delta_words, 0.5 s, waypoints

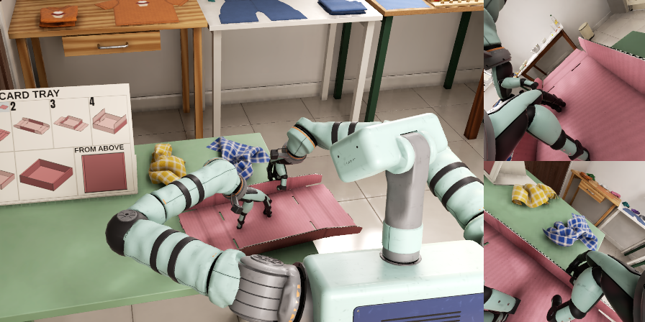R 115 930 1218, -12 95 -29, -32 24 91, 27, tips 12 10 91, 13 64 91, 5 37 63. L 59 958 1116, 2 100 2, -83 2 -56, 76, tips 12 5 105, 18 -84 105, 3 -83 105. Base. Camera 972, 2 57 82, 100 -3 0

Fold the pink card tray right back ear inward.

R right 20 up 12 away 37 tipaway 6 tipleft 2 open 2t500500500i499504500m500501501 L left 3 down 12 near 1 tipnear 1 tipleft 1 close 15t500492502i500500501m500513501 B500500500
